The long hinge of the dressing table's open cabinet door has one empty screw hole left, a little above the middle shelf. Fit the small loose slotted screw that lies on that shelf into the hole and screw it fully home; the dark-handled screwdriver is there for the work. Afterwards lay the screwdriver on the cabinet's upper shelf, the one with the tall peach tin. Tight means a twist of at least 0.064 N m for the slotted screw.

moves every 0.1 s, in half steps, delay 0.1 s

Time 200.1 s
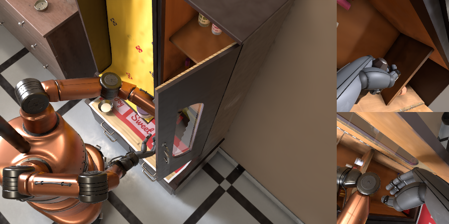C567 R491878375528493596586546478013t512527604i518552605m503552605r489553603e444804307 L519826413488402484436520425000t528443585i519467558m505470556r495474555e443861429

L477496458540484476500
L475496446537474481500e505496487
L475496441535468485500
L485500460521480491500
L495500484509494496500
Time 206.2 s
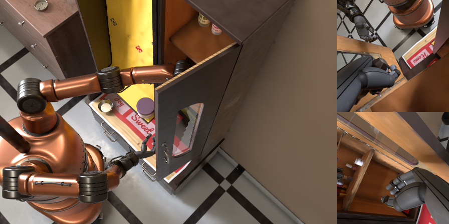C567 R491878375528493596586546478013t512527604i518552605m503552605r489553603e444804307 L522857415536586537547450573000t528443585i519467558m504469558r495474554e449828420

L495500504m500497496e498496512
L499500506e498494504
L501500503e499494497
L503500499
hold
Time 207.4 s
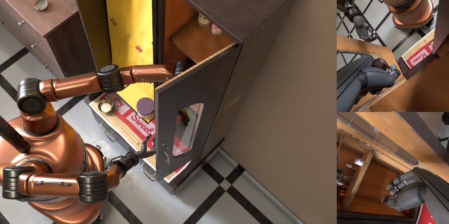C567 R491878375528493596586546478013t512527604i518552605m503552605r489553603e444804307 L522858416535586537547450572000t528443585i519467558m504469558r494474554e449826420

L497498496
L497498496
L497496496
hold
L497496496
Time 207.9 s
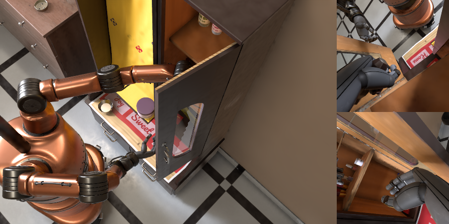C567 R491878375528493596586546478013t512527604i518552605m503552605r489553603e444804307 L522858415535586537547450573000t528443585i519467558m504469558r495474554e449827420

L499498497
L500500500
hold
hold
L506496506506504497500
L512494511514508491500
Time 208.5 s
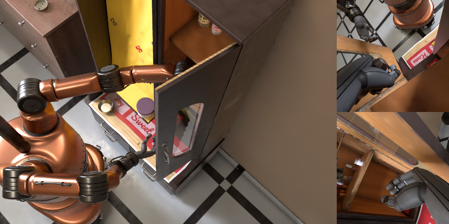C567 R491878375528493596586546478013t512527604i518552605m503552605r489553603e444804307 L522858415535586537547449572000t528443585i519467558m504469558r495474554e449826420

L516484517525510488500
L518478521533512486500
L520472522537514486500
L523470521538516484500
L522468519542514477500
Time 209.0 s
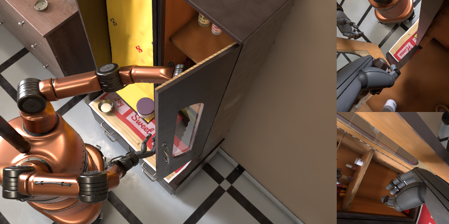C567 R491878375528493596586546478013t512527604i518552605m503552605r489553603e444804307 L527853422549570553547428551000t528443585i519467558m504468558r495474554e449825421

L519470515547510468500
L515470510551504459500
L510468503556500451500
L505466498559500445500e486524543
L502466496558500443500e488522535
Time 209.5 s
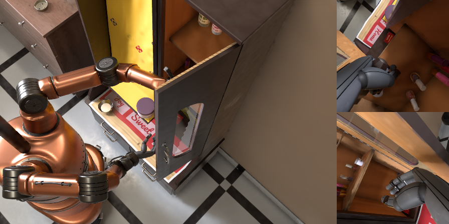C567 R491878375528493596586546478013t512527604i518552605m503552605r489553603e444804307 L531844426567527570523404515000t528443585i519467558m504468558r495474555e447829431

L501468494558500443500e492516523
L499468490558500443500
L493468487558500443500
L492472485554500445500
L495480488535500464500
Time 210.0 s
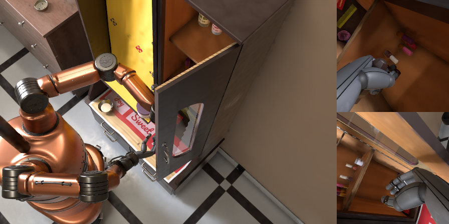C567 R491878375528493596586546478013t512527604i518552605m503552605r489553603e444804307 L530834425562456564474411464000t529443585i519467558m504468558r495474555e444833437

hold
hold
hold
hold
Re498500499 L501498494e501534498
Le499564497
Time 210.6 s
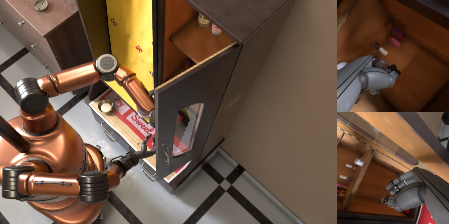C567 R491878375528493596586546478013t512527604i518552605m503552605r489553603e444804307 L529831424555437556461422450000t529443585i519467558m504468558r494474555e444836437

L503500495e497574494
Le496574486
L501500494e497570480
Le495570475
Le495568468
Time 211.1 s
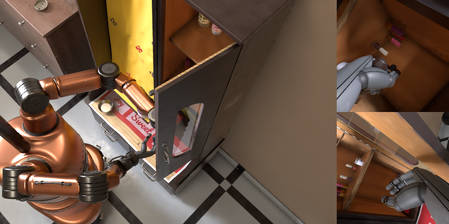C567 R491878375528493596586546478013t512527604i518552605m503552605r489553603e444804307 L529831424554438556461422451000t529443585i519467558m504468558r495474555e443855434

Le492570460
L502500492e491562457
Le496536470
L501500494
hold
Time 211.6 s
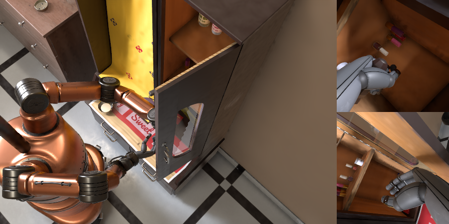C567 R491878376528493596586546478013t512527604i518552605m503552605r489553603e444804307 L529831424554438556461422451000t529443585i519467558m504468558r495474555e442866427

hold
L500494491511500488500e498496508
L497490489524500477500e497492519
L491486484540500460500e495494522
L486484479551500448500
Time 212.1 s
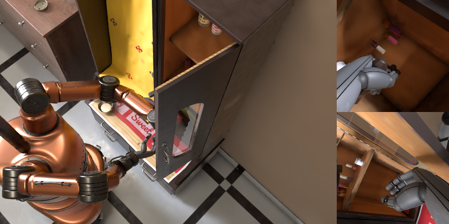C567 R491878375528493596586546478013t512527604i518552605m503552605r489553603e444804307 L528830423549429551455430445000t529443585i519467558m504468558r495474555e441866429

L484486475557502444500
L482490474558502443500
L481490472560502444500
L482490470562502447500
L480490469562500452500
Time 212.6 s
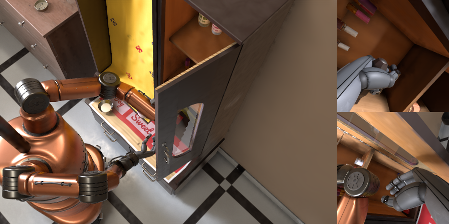C567 R491878375528493596586546478013t512527604i518552605m503552605r489553603e444804307 L522826417506400507435491424000t529443585i519467558m504468558r495474555e442864431

L480490466557498458500
L480492462548492469500
L478494456540484476500
L477496447537474481500e507496483
L475496441534468484500
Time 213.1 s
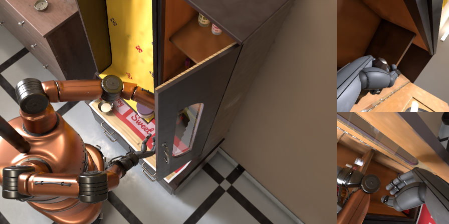C567 R491878376528493596586546478013t512527604i518552605m503552605r489553603e444804307 L516825407477412459446547430000t529443585i519467558m504468558r495474555e445859424

L483500459522478489500
hold
L500500496
hold
L501500498500502500500
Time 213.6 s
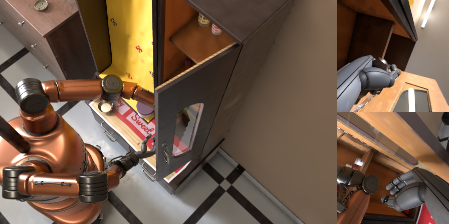C567 R491878375528493596586546478013t512527604i518552605m503552605r489553603e444804307 L512825399478421442462561431000t529443585i519467558m504468558r495474554e446858425

L502498508495508502500
L504498522489514503500
L504500530486516504500
L504502531486516504500
L509504539476520510500
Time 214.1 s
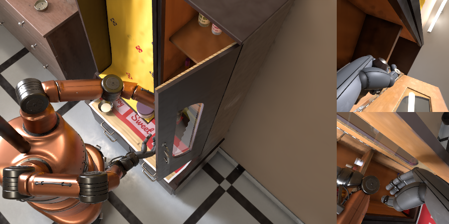C567 R491878375528493596586546478013t512527604i518552605m503552605r489553603e444804307 L513825404476416451453554430000t529443585i519467558m504468558r495474554e445858426

L518506546465524518500
L522506544455518525500
L520506534447510535500
L519508528440504545500e477532531
L518506526434500551500e479534518
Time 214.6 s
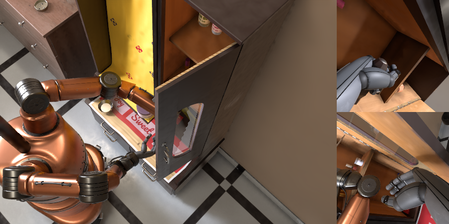C567 R491878375528493596586546478013t512527604i518552605m503552605r489553603e444804307 L519826416497400496435505424000t529443585i519467558m504469558r495474554e441864432

L518506521434500555500
L519508519437500559500
L519510519437502562500e506490497
L518514517437502562500e515476490
L515518515437500562500
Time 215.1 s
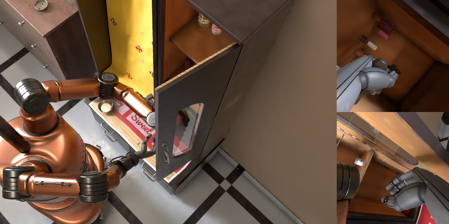C567 R491878375528493596586546478013t512527604i518552605m503552605r489553603e444804307 L526829423543422545450437440000t529443585i519467558m504469558r495474554e439867433

L513526514436500561500
L509530512436500561500
L507532508436500561500
L504532505437500562500
L502532501437500562500e523422474
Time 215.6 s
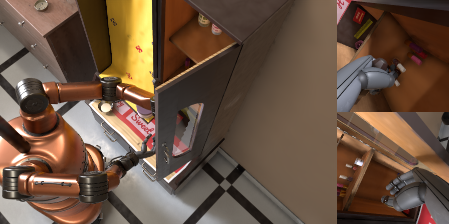C567 R491878375528493596586546478013t512527604i518552605m503552605r489553603e444804307 L530839427569492572498400490000t529443585i519467558m504469558r495474554e445858425

L496532498438500560500e517406489
L493528496440500556500e510400490
Re500502500 L488528489445496543500e507414488
L482528479451490533500e502438488
L479528475455486524500e499462493
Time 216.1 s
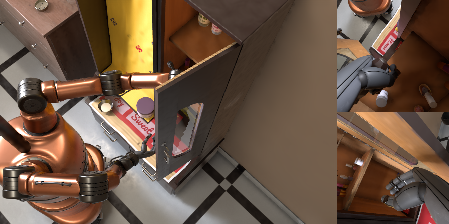C567 R491878375528493596586546478013t512527604i518552605m503552605r489553603e444804307 L528850425555559558544419540000t529443585i519467558m504469558r495474554e450836420

L478528473458484518500e498476504
L477526472461484518500e499484506
L478518470462484516500e500490504
L485510476474488511500e500492500
L497502489e499490497
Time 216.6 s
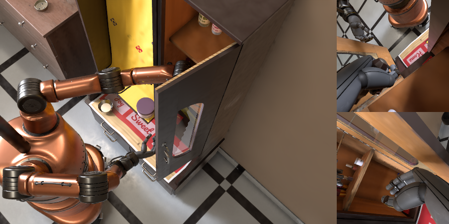C567 R491878375528493596586546478013t512527604i518552605m503552605r489553603e444804307 L522858417536585538547448571000t529443585i519467558m504469558r495474554e449829420

L502500496497500501500e499488497
L501500498
L501498498
L502498496
hold
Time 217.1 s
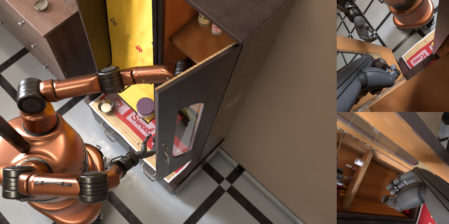C567 R491878375528493596586546478013t512527604i518552605m503552605r489553603e444804307 L522858416535586537547450573000t529443585i519467558m504469558r495474554e449827419

hold
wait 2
L499498497
L497496496
hold
L497498496
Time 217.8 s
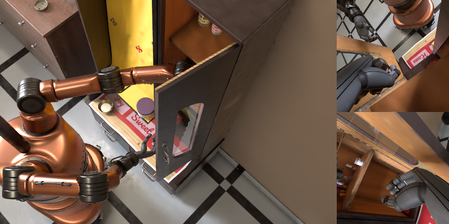C567 R491878375528493596586546478013t512527604i518552605m503552605r489553603e444804307 L522858415535586537547450573000t529443585i519467558m504469558r495474554e449827419

L497496496
hold
L497496496
L499498497
L502500501
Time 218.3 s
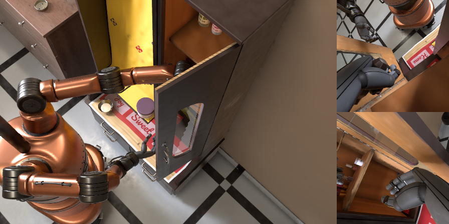C567 R491878375528493596586546478013t512527604i518552605m503552605r489553603e444804307 L522857415534586537547450573000t529443585i519467558m504469558r495474554e449827419

hold
hold
hold
L505496503507504495500
L510494510515508490500
L516486517525510488500
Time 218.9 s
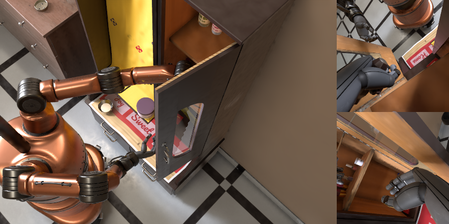C567 R491878375528493596586546478013t512527604i518552605m503552605r489553603e444804307 L522857416536585538547448571000t529443585i519467558m504469558r495474554e449827419

L519478524533512488500e497482496
L520470522537514486500
L521470520538516484500
L522470519541514479500
L519468515546510470500
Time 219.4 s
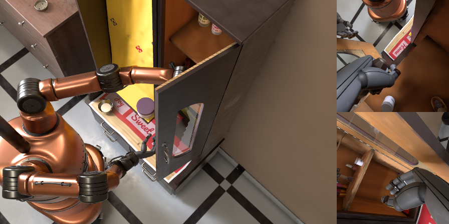C567 R491878375528493596586546478013t512527604i518552605m503552605r489553603e444804307 L527852422551567554546425548000t529443585i519467558m504468558r495474555e449826420

L514468508552504458500
L510470503555502448500
L505470498557500444500
L504468497558500443500e489524533
L499466493558500443500
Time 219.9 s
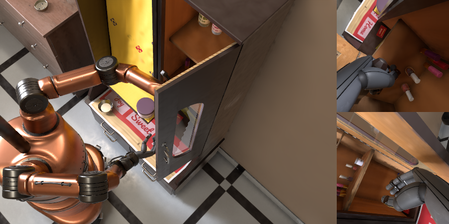C567 R491878375528493596586546478013t512527604i518552605m503552605r489553603e444804307 L531842426569512571513401505000t529443585i519467558m504468558r495474555e446832433

L496468491557500444500
L495468488558500443500
L494470486554500445500
L495480488535500464500
hold
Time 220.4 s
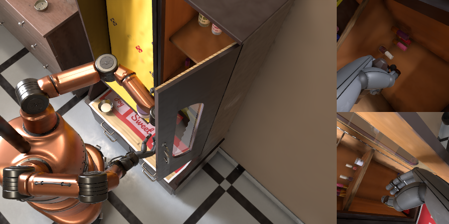C567 R491878375528493596586546478013t512527604i518552605m503552605r489553603e444804307 L530832424558444559465417456000t529443585i519467558m504468558r494474555e444835437

L499496493
hold
hold
Re502500501 Le502532496
L503498495e501560494
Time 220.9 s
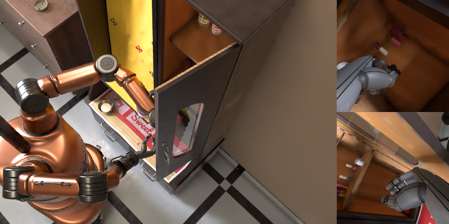C567 R491878375528493596586546478013t512527604i518552605m503552605r489553603e444804307 L529831424555438556461422451000t529443585i518467558m504468558r494474555e444835437

Le499572490
L501500494e497574485
Le496574478
L501500494e496572470
Le494570465
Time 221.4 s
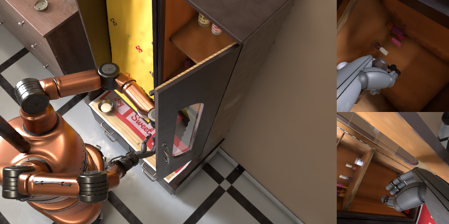C567 R491878375528493596586546478013t512527604i518552605m503552605r489553603e444804307 L529831424555438556461422451000t529443585i519467558m504468558r494474555e443856433

Le493566458
Le492560455
L501500494
hold
hold
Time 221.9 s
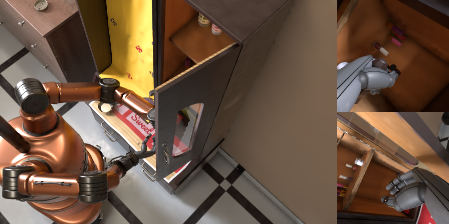C567 R491878375528493596586546478013t512527604i518552605m503552605r489553603e444804307 L529831424554437556461422451000t529443585i519467558m504468558r494474555e442867426

L500496491511500488500
L495490488524500477500e497494519
L491486484539500462500e494494524
L488484480551500448500e495496518
L484488475556500442500
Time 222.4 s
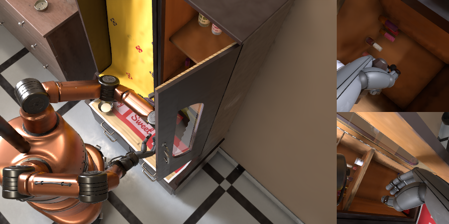C567 R491878375528493596586546478013t512527604i518552605m503552605r489553603e444804307 L527829422543422545450438439000t529443585i519467558m504468558r495474555e441867430

L482490474558500443500
L481490472562502445500
L482488470563502446500
L480490469561500453500
L480490466558498461500
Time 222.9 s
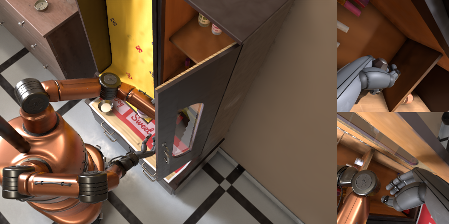C567 R491878376528493596586546478013t512527604i518552605m503552605r489553603e444804307 L520826414492401489435513425000t529443585i519467558m504468558r495474554e443862428

L479492464548490467500
L477494458541482474500
L475496446537474481500e505496487
L475496441534470484500
L484500457521478491500
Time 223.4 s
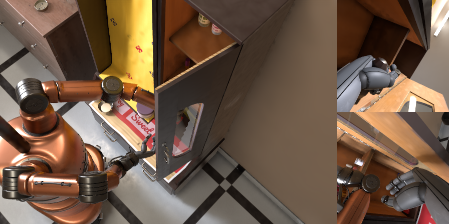C567 R491878375528493596586546478013t512527604i518552605m503552605r489553603e444804307 L514825404476415452452553430000t529443585i519467558m504468558r495474554e445859424

L494500481509492496500
hold
L501500498
hold
hold
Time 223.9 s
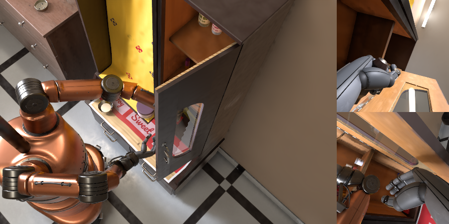C567 R491878375528493596586546478013t512527604i518552605m503552605r489553603e444804307 L512825399479421442461561431000t529443585i519467558m504468558r495474554e445858425

L501500510496508500500
L504500522489514503500
L504500527486516504500
L504500531484516505500
L510502541476520510500
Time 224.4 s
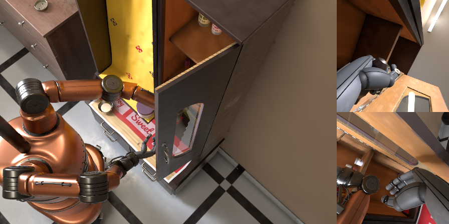C567 R491878375528493596586546478013t512527604i518552605m503552605r489553603e444804307 L513825404476415453452553430000t529443585i518467558m504468558r495474554e445859426

L517506548466524516500
L522508544455518525500
L520508534447510535500
L519506528439504546500e477534531
L519506524433502553500e477538517
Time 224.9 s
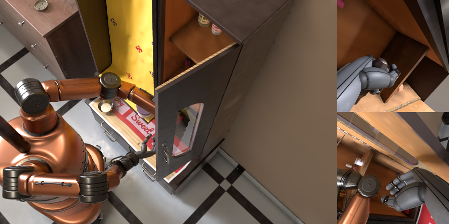C567 R491878375528493596586546478013t512527604i518552605m503552605r489553603e444804307 L519826415493401490435513425000t529443585i518467558m504468558r495474554e442863430

L520506522433500557500e486522509
L519508519436500561500e500498504
L517512518437500562500e507490495
L518514517437500562500
L517520516436500561500
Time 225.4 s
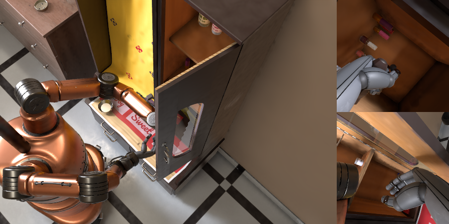C567 R491878375528493596586546478013t512527604i518552605m503552605r489553603e444804307 L526830423544423546450436441000t529443585i518467558m504468558r495474554e440867433

L513526514436500561500
L509530512435500562500
L507532508435500562500
L503532504435502562500
L500534500436502561500e523416483
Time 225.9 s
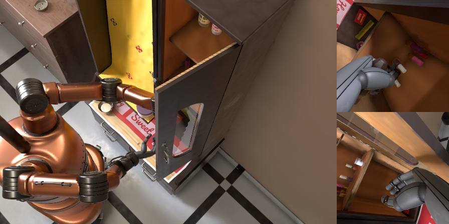C567 R491878375528493596586546478013t512527604i518552605m503552605r489553603e444804307 L530841427570503572506400498000t529443585i518467558m504468558r495474554e447855422

L497530496439500558500e515402492
L493526496443500556500e512394491
Re500502500 L487528486447496544500e507412488
L482526479453490529500e502442492
L479528475456486522500e499468493
